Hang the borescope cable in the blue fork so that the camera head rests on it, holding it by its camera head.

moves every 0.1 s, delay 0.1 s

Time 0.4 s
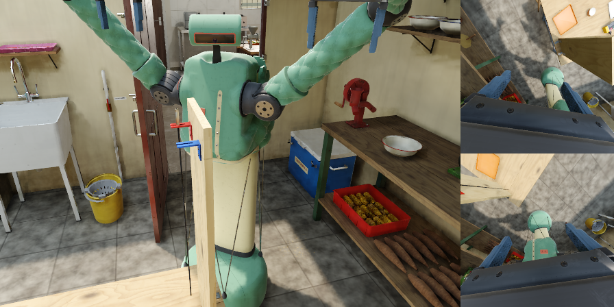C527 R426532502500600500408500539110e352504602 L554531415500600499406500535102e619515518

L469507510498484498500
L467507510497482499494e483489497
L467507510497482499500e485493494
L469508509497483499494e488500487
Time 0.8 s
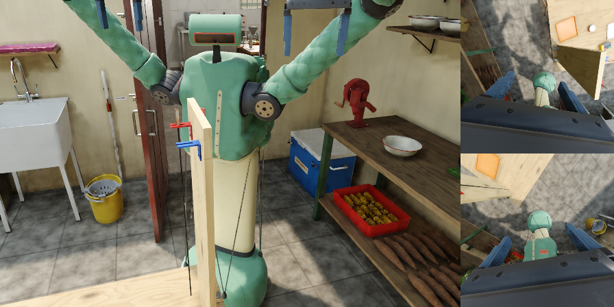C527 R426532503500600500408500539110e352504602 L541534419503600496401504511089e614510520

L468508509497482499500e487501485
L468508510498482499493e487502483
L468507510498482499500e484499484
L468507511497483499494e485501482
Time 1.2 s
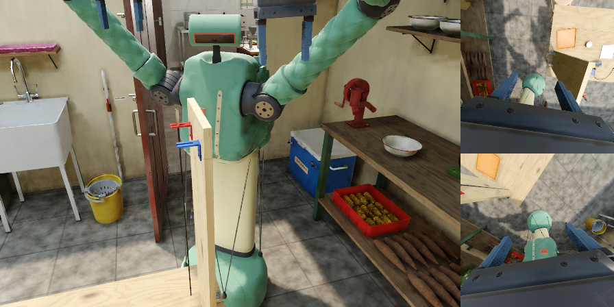C527 R426532502500600500408500539110e352504602 L528538422507600494401506485076e610510517

L466507511497483499500e482499483
L468507511497483499494e482501481
L468507511497482499500e479500482
L469508510498482499494e479501480
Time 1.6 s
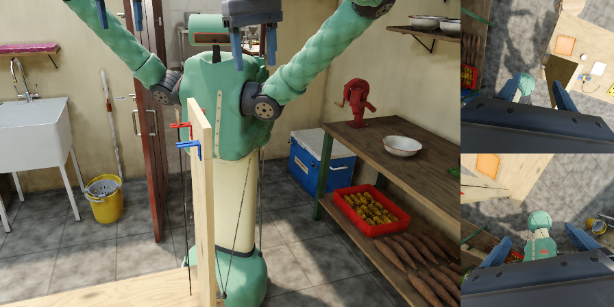C527 R426532503500600500408500539110e352504602 L514542426511599492409507459064e605509512

L467508510498482499500e476500480
L467508510497482499493e476502479
L468508511497483498500e475501481
L469507511498483499494e475502479
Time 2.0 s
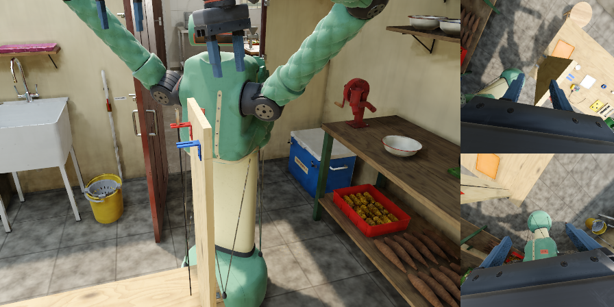C527 R426532502500600500408500539110e352504602 L500546430515598491423506436051e597509506

L468507511498482499500e473502480
L468509510497482499493e472504478
L468509510497482499500e471504479
L468510510497482499494e472509474
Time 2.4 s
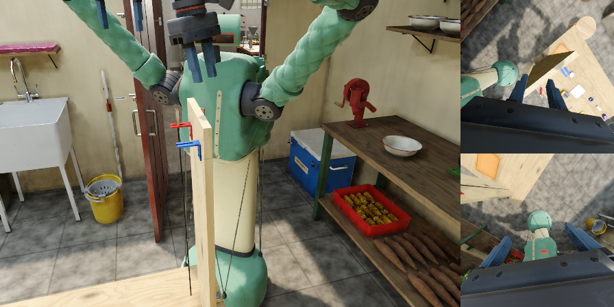C527 R426532502500600500408500539110e352504602 L489550433519598492440505420038e588509500

L469512511498482498500e474518466
L471514510498483498494e477527461
L474517509497483499500e479530461
L478520508498483499500e481530464
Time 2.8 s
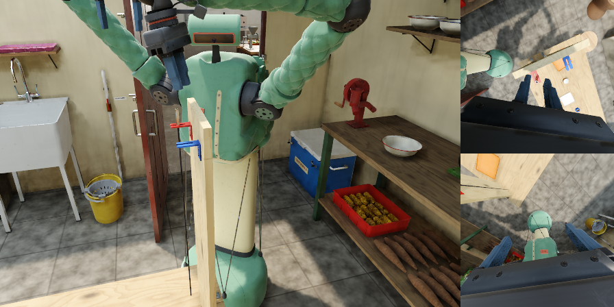C527 R425532502500600500408500539110e352503602 L474556438524597494466502406026e579516489

L486518507498486499500e485523473
L495515505499490499500e490514485
L500507504499495500500
L501502503500498500497
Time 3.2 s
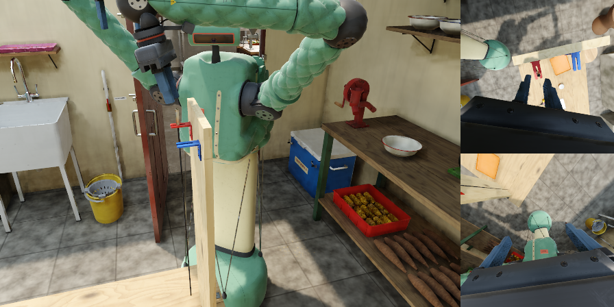C527 R426532502500600500408500539110e352503602 L469564439526596496485501401026e575524479

L500499502500500500497
L500499501500500500497
hold
L500499500
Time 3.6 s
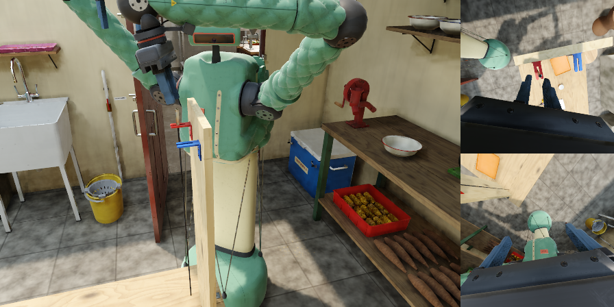C527 R426532503500600500408500539110e352503602 L469564440526596496485500401023e575524479

hold
hold
hold
hold
hold
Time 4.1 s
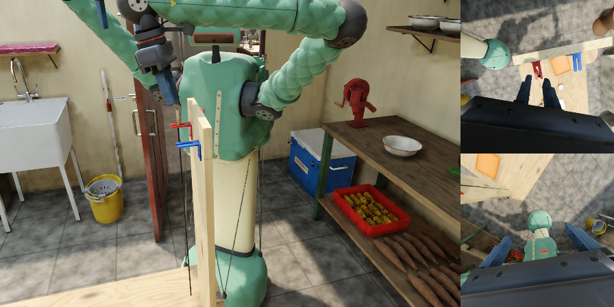C527 R426532502500600500408500539110e352503602 L469564439526596496485500401023e575524479

L500498502
L500498503
hold
L500498502
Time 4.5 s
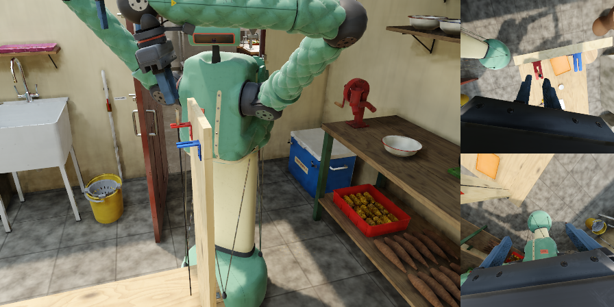C527 R426532502500600500408500539110e352503602 L469564440526596496485500401023e575524479

hold
hold
L501501501
L501505500
L502510498
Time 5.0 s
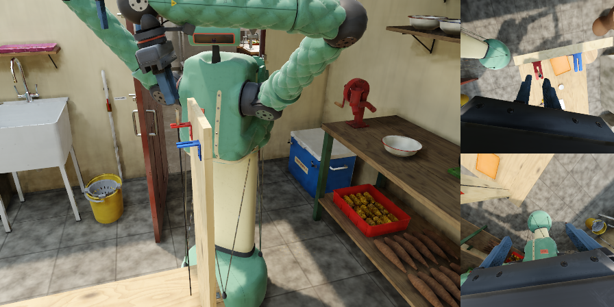C527 R426532503500600500408500539110e352503602 L469564440526596496485500401023e575524480

L504513498500500500497
L505514499e500511491
L504514501
L504514501
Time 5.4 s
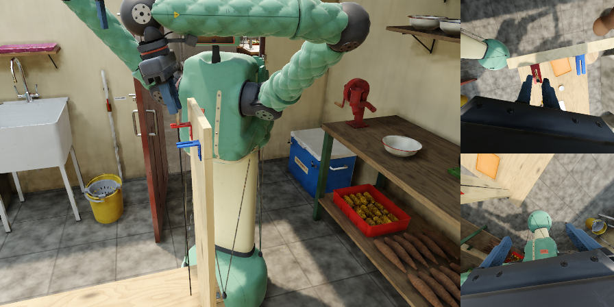C527 R426532502500600500408500539110e352504602 L470571438526596497485500401020e577526478

L504513501500500500497
L503510502
L502507502
hold
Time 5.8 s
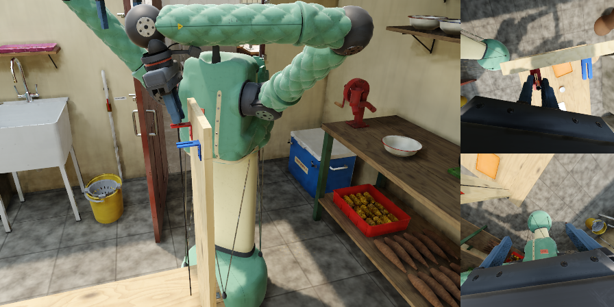C527 R426532502500600500408500539110e352504602 L472576438526596497485501401017e579528477

hold
L500499501500500500497
hold
L500498502499500500497
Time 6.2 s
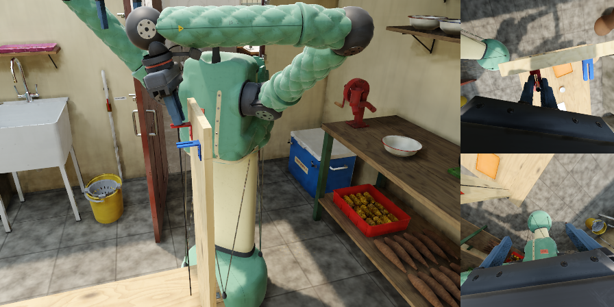C527 R426532502500600500408500539110e352504602 L472577438526596497485501401014e579528477

L500498502
L500498502500500500497
hold
L500499502500500500497
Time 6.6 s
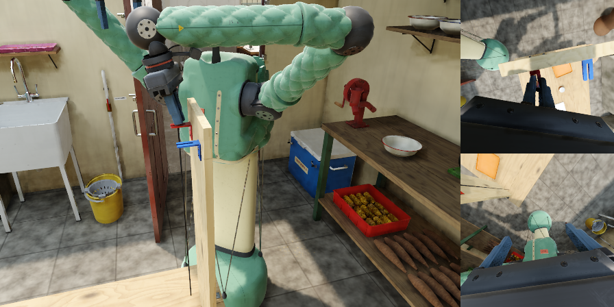C527 R426532502500600500408500539110e352504602 L472577438526596496485500401008e579528477

hold
hold
L499495501
L498492501e492503494
L494491500
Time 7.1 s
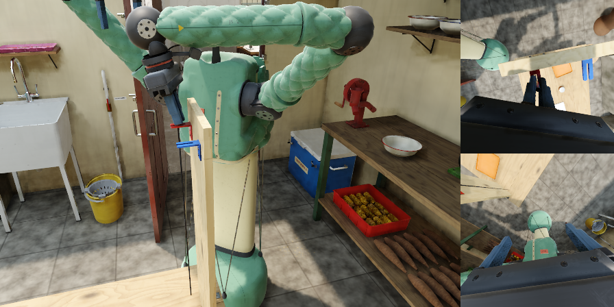C527 R426532502500600500408500539110e352504602 L472577438526596496485500401007e579528477

L491492499
L488494499
L487497498e482505491
L488498497e484514485
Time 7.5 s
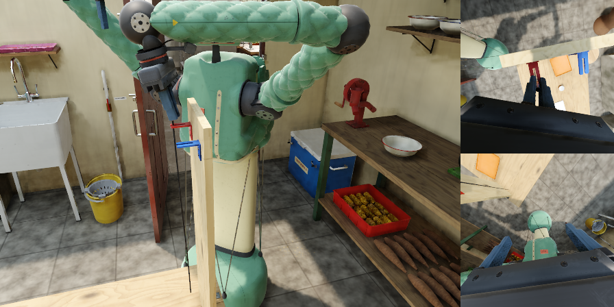C527 R426532502500600500408500539110e352503602 L469574437526596496485500401007e576527477

L491498495e486520482
L495499490e488520482
L499499485e489518484
L501499482e490516486
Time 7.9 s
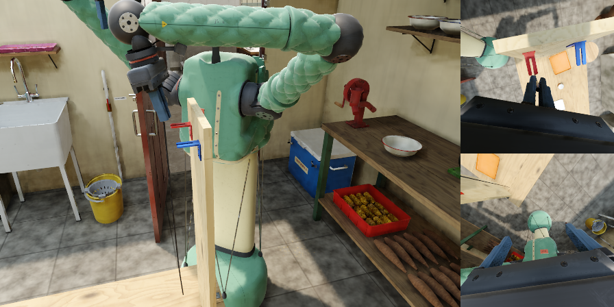C527 R425532502500600500408500539110e352504602 L464574434526596496485500401007e572533471

L502499480e490515488
L503498481e491514489
L504498481e492513490
L505498481e492510492
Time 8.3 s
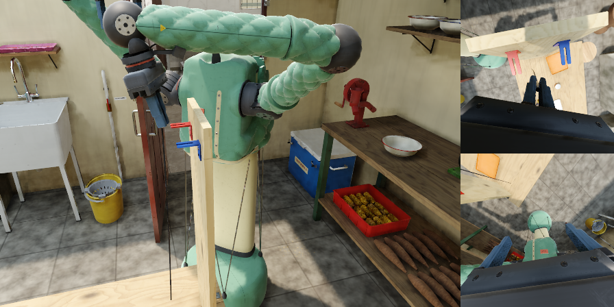C527 R426532502500600500408500539110e352503602 L465574425526597496485500401007e570538467

L506499481e492508493
L507499481e492508493
L508498481e492508494
L508498482
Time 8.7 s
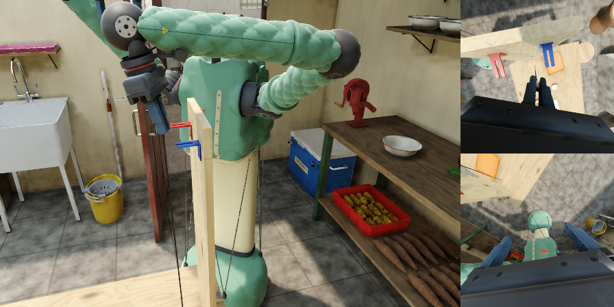C527 R426532502500600500408500539110e352503602 L467574416526597497485500401007e569541466

L507499486
L505498491
L503498497
Le494499499
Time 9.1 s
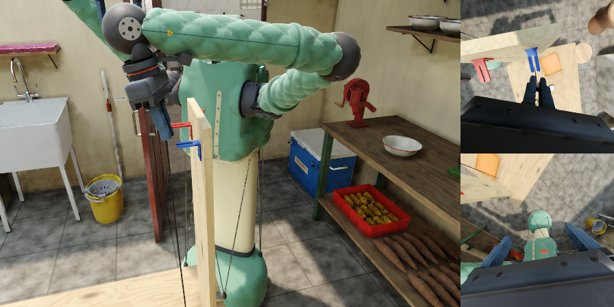C527 R426532502500600500408500539110e352504602 L470574409526597497485500401007e569542465

hold
hold
L500499502
hold
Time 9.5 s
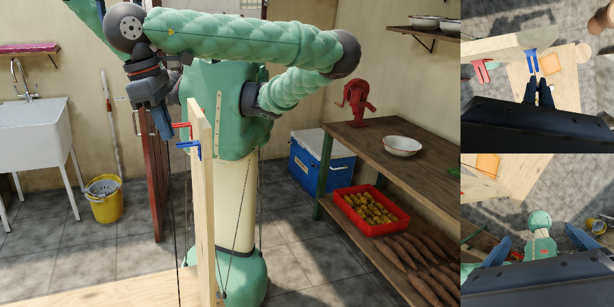C527 R426532503500600500408500539110e352503602 L470574409526597496485500401007e570541466

hold
hold
hold
hold
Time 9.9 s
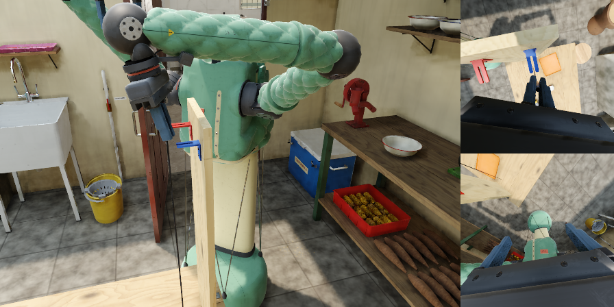C527 R426532502500600500408500539110e352503602 L470574409526596496485500401007e569541466

hold
hold
hold
hold
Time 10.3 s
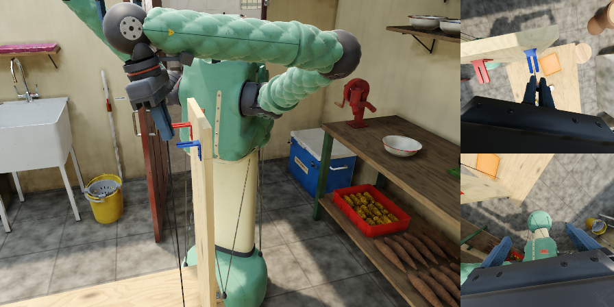C527 R426532502500600500408500539110e352503602 L470574409526596496485500401007e570541466

L502498502e494500499
L504498503e496497501
L507498504e499495503
L510499504e501495504
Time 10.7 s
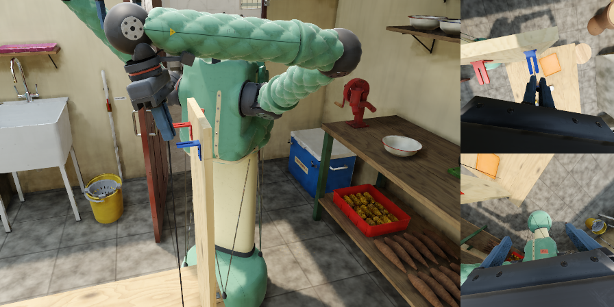C527 R426532502500600500408500539110e352503602 L471574409526596496485500401007e570539467

L512499505e503495504
L511499505e503495504
L510499505e502495504
L510501504e501496503
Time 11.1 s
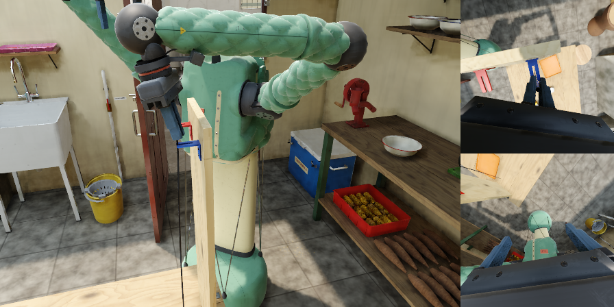C527 R426532503500600500408500539110e352503602 L476574411526597496485500401007e574536470

L508503504e501500501
L505504503
L501504502
L500503502
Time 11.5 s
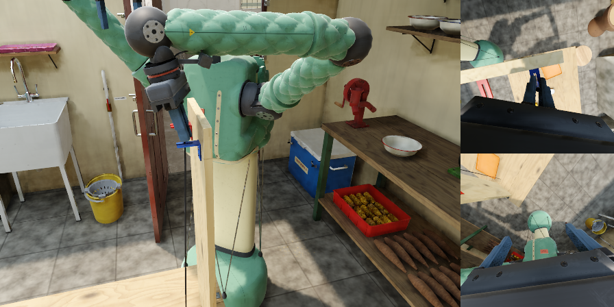C527 R426532502500600500408500539110e352504602 L479576411526596496485500401007e578534472

hold
hold
hold
hold
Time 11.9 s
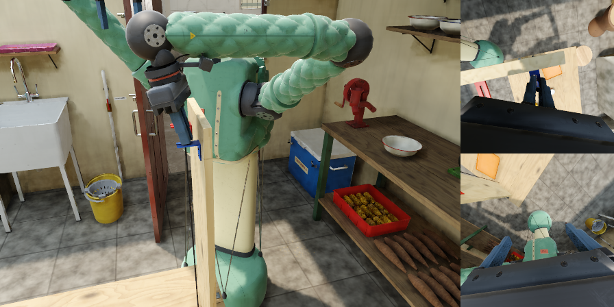C527 R426532502500600500408500539110e352504602 L479577411526596496485500401007e578535472

hold
hold
hold
hold
